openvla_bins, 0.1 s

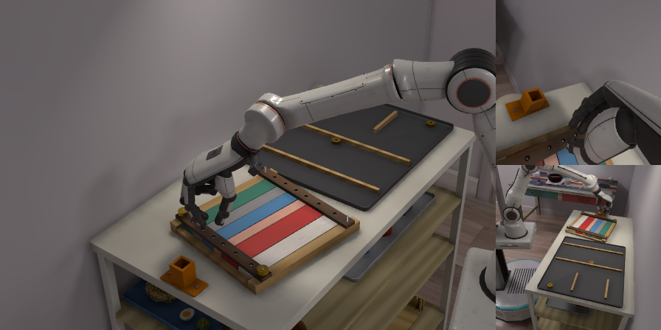R -84 119 1703, 3 83 56, -99 -6 13, 16, tips 21 48 177, 33 85 178, 9 85 178, -14 57 93, -30 56 85. Base. Camera 1132, -4 -83 -55

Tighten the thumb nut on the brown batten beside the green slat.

124 124 132 128 116 119 30 128 128 128 128 128 128 128 128 128 128 128 128 128 128 128 128 128 128
